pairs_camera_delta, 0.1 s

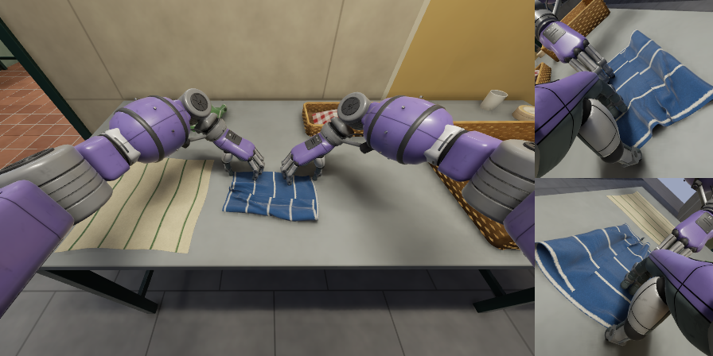R 101 1 591, -2 66 75, -98 12 -13, 61, tips 15 8 125, 21 85 126, 4 84 125, -13 82 121. L -72 -12 603, 3 66 75, -98 -12 14, 58, tips 15 -10 124, 21 -82 125, 4 -83 125, -13 -84 122. Base. Head 0 49. Camera 459, 0 -66 -75

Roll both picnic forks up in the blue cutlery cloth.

R: position x=+0 y=+3 z=+3 rotation rx=-0.2 ry=-0.5 rz=+0.2 grip=-42 thumb thumb_x=+2 thumb_y=+36 thumb_z=-8 index index_x=-1 index_y=-17 index_z=-2 middle middle_x=+1 middle_y=-9 middle_z=-2 ring ring_x=+0 ring_y=-2 ring_z=+0 | L: position x=+0 y=+2 z=+2 rotation rx=-0.2 ry=+0.2 rz=-0.2 grip=-26 thumb thumb_x=+1 thumb_y=-13 thumb_z=-2 index index_x=+0 index_y=+6 index_z=+0 middle middle_x=+0 middle_y=+4 middle_z=+0 ring ring_x=+0 ring_y=+0 ring_z=+0 | base forward=+0 left=+0 turn_left=+0.0
